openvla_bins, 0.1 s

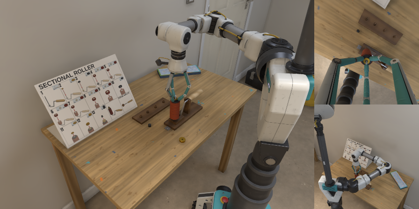R 84 -30 1084, -1 81 59, 68 -43 60, 20, tips 0 -17 199, 15 9 199, -14 8 199. Base. Camera 1555, 1 -80 -59

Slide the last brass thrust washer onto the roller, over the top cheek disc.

128 128 128 128 128 128 36 128 127 128 129 129 128 127 129 128 128 128 128
